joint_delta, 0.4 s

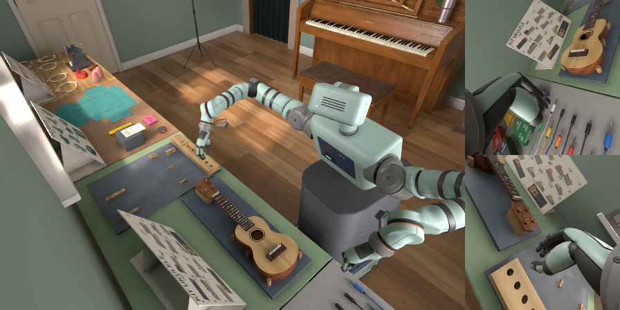R joints 32 98 -5 103 122 -66 10, 552 -395 123, 0 1 -100, 88 48 1, 18, tips 13 24 105, 20 55 105, 5 54 106. L joints 61 131 -36 124 135 -51 17, 472 354 203, 0 0 -100, -94 35 0, 0, tips 18 -37 68, 15 -41 105, 5 -37 62. Torso joints 91. Base. Camera 920 565 1003, -35 -66 -66, -85 52 -7

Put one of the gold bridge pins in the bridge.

R416471578323624415278501t500500500i500500500m500500500 L499499501500499500502500t501500500i500500500m500500500 B500500500
